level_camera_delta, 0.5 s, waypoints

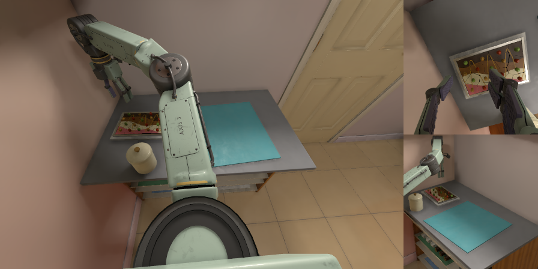R -360 386 543, 0 100 1, 96 1 -28, 69. Base. Camera 540, 0 77 64, 100 0 0

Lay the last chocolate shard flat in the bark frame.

R513499488499500500551 B500500500
